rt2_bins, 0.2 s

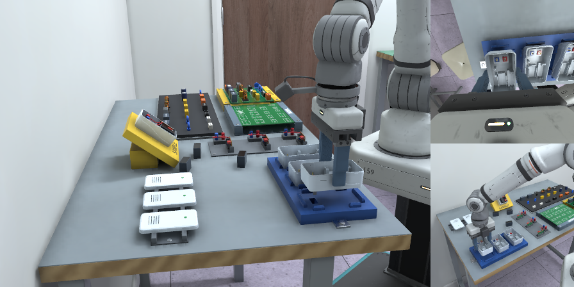R 533 77 894, 0 0 -100, -59 -81 0, 56. Camera 1133 454 1200, -62 -70 -34, -74 67 -3

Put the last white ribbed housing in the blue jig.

0 129 129 117 127 129 128 132
